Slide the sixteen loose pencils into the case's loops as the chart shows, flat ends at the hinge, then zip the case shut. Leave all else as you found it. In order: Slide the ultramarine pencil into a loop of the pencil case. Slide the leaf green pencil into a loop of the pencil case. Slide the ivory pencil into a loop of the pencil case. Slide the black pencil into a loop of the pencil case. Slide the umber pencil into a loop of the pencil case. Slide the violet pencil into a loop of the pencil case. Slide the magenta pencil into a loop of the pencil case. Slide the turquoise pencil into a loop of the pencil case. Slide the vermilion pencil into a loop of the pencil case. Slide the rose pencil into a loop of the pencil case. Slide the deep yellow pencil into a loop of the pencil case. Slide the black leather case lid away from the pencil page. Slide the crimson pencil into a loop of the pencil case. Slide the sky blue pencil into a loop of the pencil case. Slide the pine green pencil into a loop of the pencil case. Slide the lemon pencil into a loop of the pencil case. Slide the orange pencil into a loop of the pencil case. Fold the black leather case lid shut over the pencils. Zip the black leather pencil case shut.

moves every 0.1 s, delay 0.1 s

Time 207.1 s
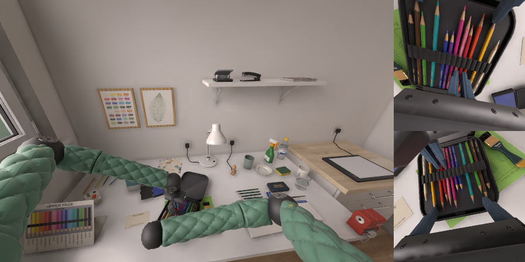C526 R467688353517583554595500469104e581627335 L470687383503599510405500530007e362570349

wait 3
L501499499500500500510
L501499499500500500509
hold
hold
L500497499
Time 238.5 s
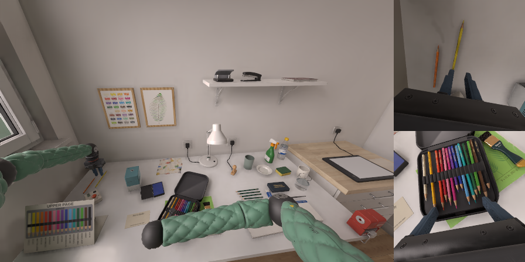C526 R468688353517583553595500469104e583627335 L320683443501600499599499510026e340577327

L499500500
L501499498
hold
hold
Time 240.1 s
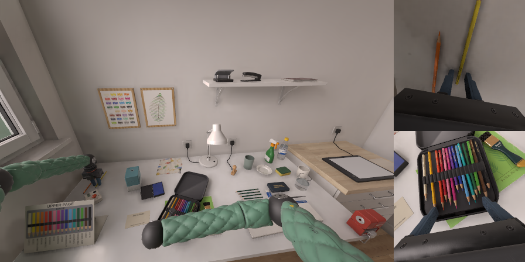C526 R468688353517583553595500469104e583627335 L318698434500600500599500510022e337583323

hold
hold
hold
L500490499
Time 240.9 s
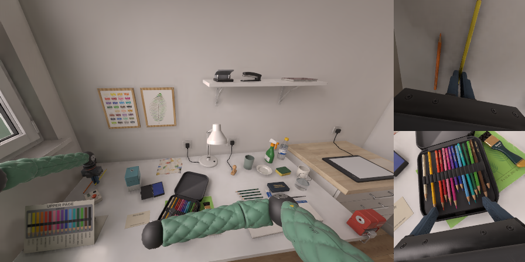C526 R468688353517583554595500469104e583627335 L320691435500600500600500507007e335578321

L544479520499528500500e520500524
L555488525498534501500e529504532
L557493526499535501500e532506535
L557496526499536501500
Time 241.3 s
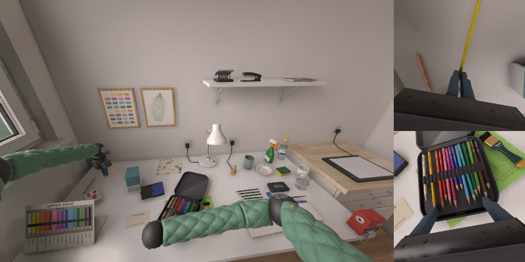C526 R468688353517583554595500469104e583627335 L337682443499600498595500469007e339574328

L556495525499536501500
L558495523499537501500
L558495520499537501500e536507529
L556495516500536501500e533504526
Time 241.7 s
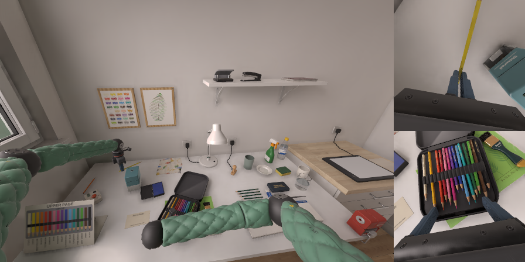C526 R467688353517583553595500469104e582627335 L361681454497600497565500424007e350575338

L557495513500537501500e532505525
L555496507500536501500e528504521
L556495504500537501500
L555494500500536501500
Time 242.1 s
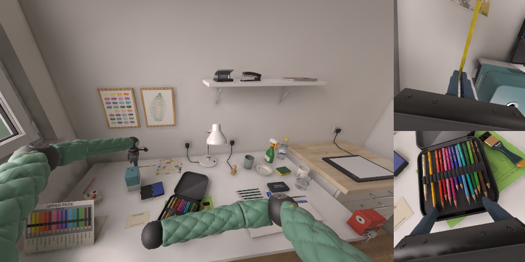C526 R467688353517583554595500469104e582627335 L385680460494600499516500401007e360574346

L555496495500536501500
L555496490501537501500e516500511
L553495486501536501500
L554495480501536501500
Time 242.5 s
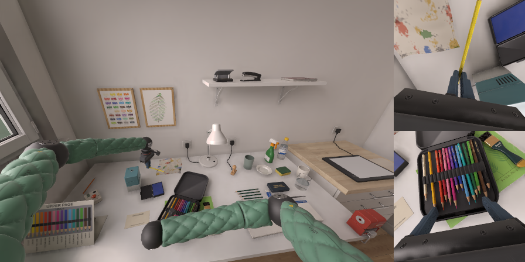C526 R467688353517583554595500469104e582627335 L408678458493600503462500407007e364573349

L555495475501537501500e509499506
L553495471501536501500e508498506
L555495466501537501500e507499505
L553497463500536500500e506502504
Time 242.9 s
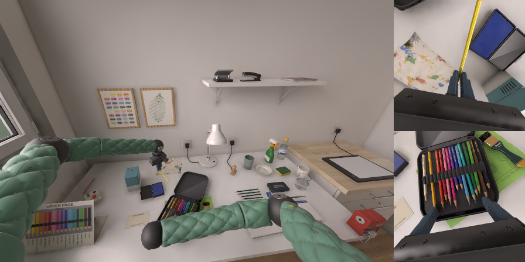C526 R467688353517583554595500469104e582627335 L431676449494599509419501441007e365569350

L553494464501536500500e508499505
L553496463501536500500e510500506
L553497463501536500500e515501509
L547505467500532500500e516507509
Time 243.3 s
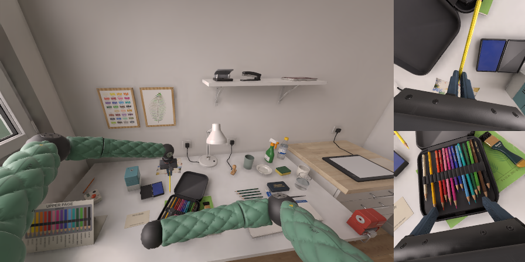C526 R467688353517583554595500469104e581627335 L454675433499599513400500490007e367567351

R503510499 L539512473501526499500e516509509
L523517484500515499500e512513506
L511515492500507500500
L504510497500503500500
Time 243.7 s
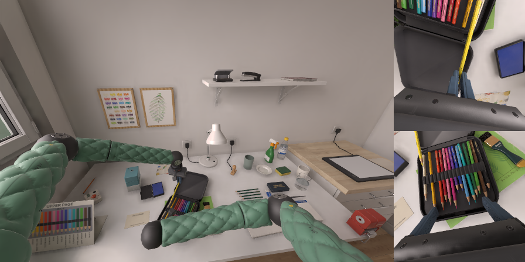C526 R467688353517583554595500469104e581627335 L469680422504599513404501528007e371570354

R502509499 L501504498
hold
hold
L500499499
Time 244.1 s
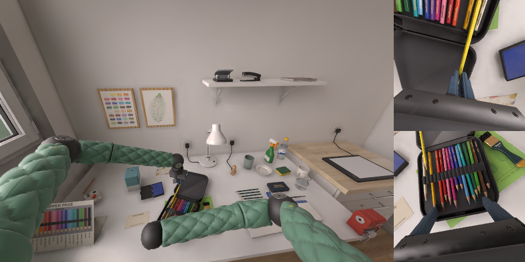C526 R467688353517583554595500469104e581627335 L470683422505599513405501531007e372572354

L499501496
L498504491500499501500
L497505486499499501500
L496504484497500501500
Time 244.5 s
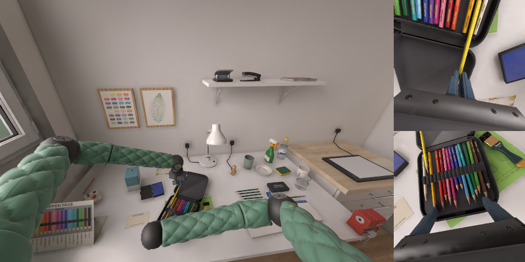C526 R467688353517583554595500469104e581627335 L469685419504599512405500530007e371572354

L496502485
L497502487498500501500
L497501488498500501500
L497500488
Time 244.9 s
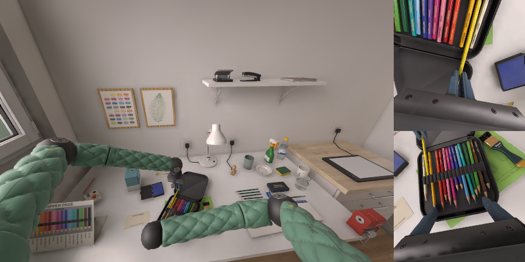C526 R467688353517583554595500469104e581627335 L468687414503600509405500530007e369573353

L497500487499500500500
L497499487
L497499488
L497499487
